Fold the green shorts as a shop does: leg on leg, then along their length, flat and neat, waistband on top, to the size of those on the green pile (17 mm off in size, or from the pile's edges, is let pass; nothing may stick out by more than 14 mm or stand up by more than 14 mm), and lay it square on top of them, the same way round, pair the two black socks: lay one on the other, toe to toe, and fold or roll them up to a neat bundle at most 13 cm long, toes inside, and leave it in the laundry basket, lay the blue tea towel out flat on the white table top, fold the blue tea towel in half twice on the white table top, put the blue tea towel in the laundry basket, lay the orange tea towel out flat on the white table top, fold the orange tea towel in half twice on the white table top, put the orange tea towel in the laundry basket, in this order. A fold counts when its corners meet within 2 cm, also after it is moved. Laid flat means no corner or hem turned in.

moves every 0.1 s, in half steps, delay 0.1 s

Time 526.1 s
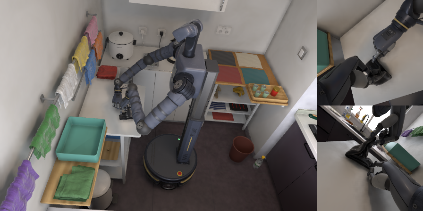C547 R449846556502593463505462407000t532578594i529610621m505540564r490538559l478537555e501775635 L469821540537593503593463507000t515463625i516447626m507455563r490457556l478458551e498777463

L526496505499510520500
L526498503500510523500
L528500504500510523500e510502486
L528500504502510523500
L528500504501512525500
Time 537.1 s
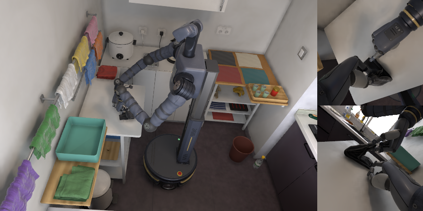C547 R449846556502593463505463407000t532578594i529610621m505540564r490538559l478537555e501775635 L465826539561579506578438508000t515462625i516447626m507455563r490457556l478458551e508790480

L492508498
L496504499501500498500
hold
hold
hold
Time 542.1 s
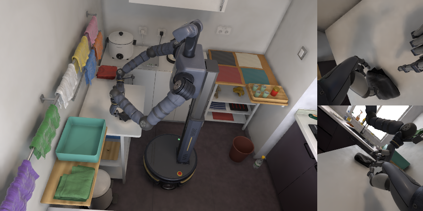C547 R452836575502593463505463407000t532578594i529610621m505540564r490538559l478537555e507768652 L453832537559581508580441512043t515493624i515414625m507456572r490459564l478461558e502786479

L495498496499500504500r500501501
L494498498498500506500
L494496498498500506500r500501501
L496498499498500506500
L496498499
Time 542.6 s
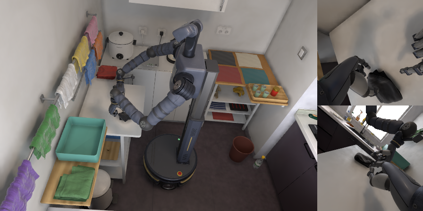C547 R452836575502593463505463407000t532578594i529610621m505540564r490538559l478537555e507768652 L451832537555583508582445512041t515492624i515415625m507456574r490460566l479461559e502786479

L496498499501500504500
L494498498500500506500
L496498499498500506500
L498498499499500504500
L498498499499500504500
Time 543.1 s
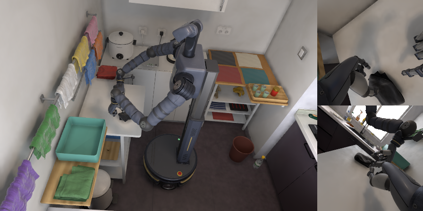C547 R452836575502593463505463407000t532578594i529610621m505540564r490538559l478537555e507768652 L450832536551586507585449513041t515492624i515415625m507456574r490460566l479461559e502786478

L498498499498500506500
L498498499500500506500
L501498498501500504500
hold
L500500500499500502500
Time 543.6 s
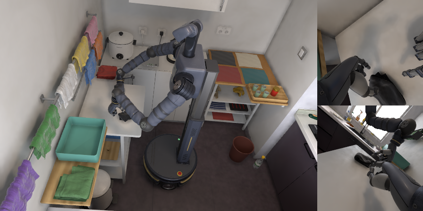C547 R452836575502593463505463407000t532578594i529610621m505540564r490538559l478537555e507768652 L449831536547588507587453513041t515492624i515415625m507456574r490460566l479461559e503786477

hold
hold
hold
L501492498498502506500
L502484494499502512500
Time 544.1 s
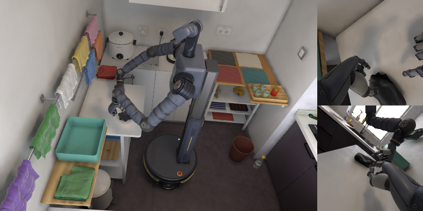C547 R452836575502593463505463407000t532578594i529610621m505540564r490538559l478537555e507768652 L449831536546588507588453513041t515492624i515415625m507456574r490460566l479461559e503786477

L502476492499504518500
L503470490497504524500
L503466488497506526500
L505466491497508524500
L507466491498512522500
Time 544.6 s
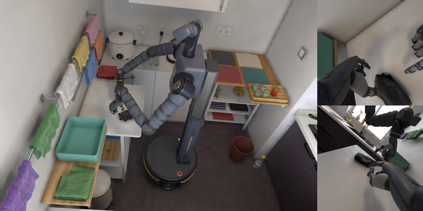C547 R452836575502593463505463407000t532578594i529610621m505540564r490538559l478537555e507768652 L449824534527596503596472510041t515492624i515415625m507456574r490460566l479461559e505786471

L511466491499512518500
L515468492500512516500
L517470492500512515500
L514476494499510510500
L512482495500508508500
